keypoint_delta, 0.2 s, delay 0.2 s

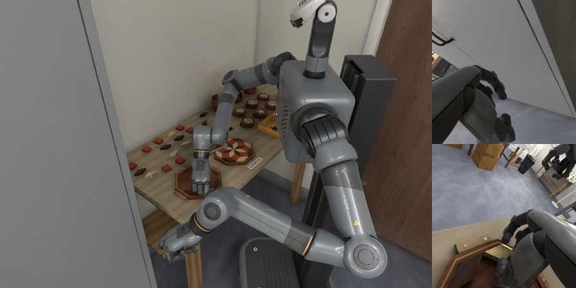R -51 853 844, -1 100 -1, -9 -1 -100, 12, tips 17 26 108, 26 66 109, 6 44 75, -13 40 66. L -108 763 510, 0 100 -1, 99 1 16, 13, tips 17 -26 108, 26 -67 109, 6 -44 74, -13 -40 67. Base. Camera 868, -1 59 80, 100 1 0

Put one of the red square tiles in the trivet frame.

R494477510503499507497499493t500494500i500506500m500500500r500500500 L500500500504500501496500499t500500500i500500500m500500500r500500500 B500500500
